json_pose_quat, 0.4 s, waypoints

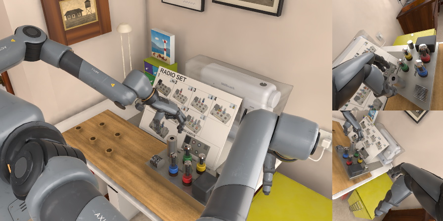R 438 -500 330, 0 0 -100, 96 29 0, 96, tips 17 -13 122, 29 106 123, 6 107 125, -18 107 121. L 594 -107 190, 0 -2 -100, -67 75 -2, 60, tips 17 -8 124, 27 -85 125, 6 -85 124, -13 -40 67. Camera -138 -598 874, 68 47 -56, 56 -83 -1
{"right": {"position": [0.438, -0.500, 0.330], "rotation": [0.000, -0.595, -0.804, -0.001], "gripper": 0.096, "thumb": [0.017, -0.013, 0.122], "index": [0.029, 0.106, 0.123], "middle": [0.006, 0.107, 0.125], "ring": [-0.018, 0.107, 0.121]}, "left": {"position": [0.594, -0.107, 0.190], "rotation": [0.004, 0.356, -0.934, 0.010], "gripper": 0.060, "thumb": [0.017, -0.008, 0.124], "index": [0.027, -0.085, 0.125], "middle": [0.006, -0.085, 0.124], "ring": [-0.013, -0.040, 0.067]}}

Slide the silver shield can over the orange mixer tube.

{"right": {"position": [0.437, -0.499, 0.330]}, "left": {"position": [0.542, -0.064, 0.245], "rotation": [0.007, 0.353, -0.935, 0.010], "gripper": 0.061, "thumb": [0.017, -0.008, 0.123], "index": [0.027, -0.084, 0.125], "ring": [-0.013, -0.040, 0.066]}}
